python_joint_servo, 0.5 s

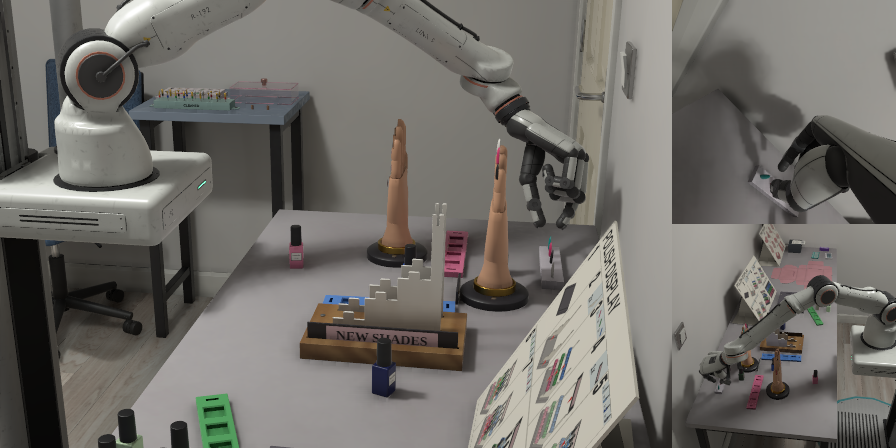R joints -28 59 65 -66 50 48, 796 250 77, -2 -33 -94, 100 -7 0, 5, tips 22 47 177, 22 85 178, 9 62 105, -14 57 94, -30 55 84. Torso joints 586. Base. Camera 693 -1384 627, -17 93 -33, 98 17 -1
arm.servo_j([-0.490, 1.023, 1.136, -1.150, 0.881, 0.832])
arm.gripper.move(0.005)
arm.move_thumb(0.022, 0.047, 0.177)
arm.move_index(0.022, 0.085, 0.178)
arm.move_middle(0.009, 0.062, 0.105)
arm.move_ring(-0.014, 0.057, 0.094)
arm.move_little(-0.030, 0.055, 0.084)
torso.move(0.586)
base.move(0.000, 0.000, 0.000)

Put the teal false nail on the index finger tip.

arm.servo_j([-0.487, 1.079, 1.112, -1.170, 0.857, 0.873])
arm.move_index(0.022, 0.086, 0.178)
arm.move_ring(-0.014, 0.057, 0.093)
